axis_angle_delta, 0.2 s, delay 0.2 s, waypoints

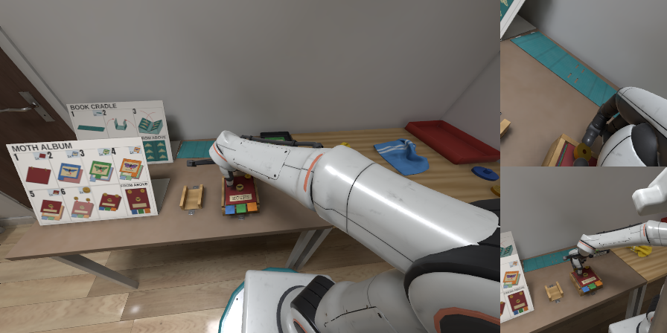R 480 269 69, 1 1 -100, 99 11 1, 9, tips 25 45 154, 25 86 156, 9 64 89, -15 60 79, -31 59 72. Base. Camera 22 162 594, 71 4 -70, 6 -100 0

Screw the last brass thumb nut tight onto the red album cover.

position: 0.0 0.0 -0.2; rotation: 0.01 -0.26 -0.97 0.3; gripper: 0.0; thumb: 0.1 0.8 -0.3; index: 0.2 -0.9 -0.4; middle: 0.0 0.0 0.0; ring: 0.0 0.0 0.0; little: 0.1 0.0 0.0
base: 0.1 0.0 0.0
